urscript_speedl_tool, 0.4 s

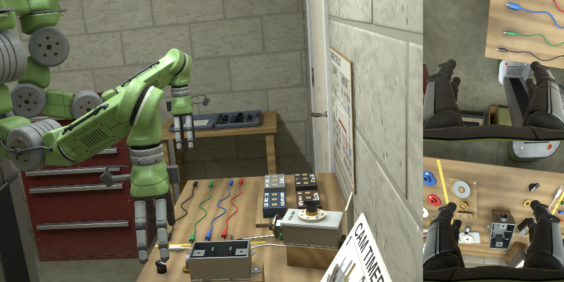R -141 395 846, 0 100 0, 0 0 100, 126, tips 18 -74 147, 18 74 147, -18 74 147, -18 -74 147. L -124 395 1553, 0 100 0, 0 0 -100, 126, tips 18 74 147, 18 -74 147, -18 -74 147, -18 74 147. Base. Camera 544, -3 25 97, 99 10 0

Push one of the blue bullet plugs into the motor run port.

speedl(in_tool([-0.002, 0.002, 0.000, 0.00, 0.00, 0.00]), a=5) # right
rq_move(0) # right
set_thumb([0.000, 0.000, 0.000]) # right
set_index([0.000, 0.000, 0.000]) # right
set_middle([0.000, 0.000, 0.000]) # right
set_ring([0.000, 0.000, 0.000]) # right
speedl(in_tool([0.002, -0.002, 0.001, 0.00, 0.00, 0.00]), a=5) # left
rq_move(0) # left
set_thumb([0.000, 0.000, 0.000]) # left
set_index([0.000, 0.000, 0.000]) # left
set_middle([0.000, 0.000, 0.000]) # left
set_ring([0.000, 0.000, 0.000]) # left
set_base([0.137, 0.215, -0.221])
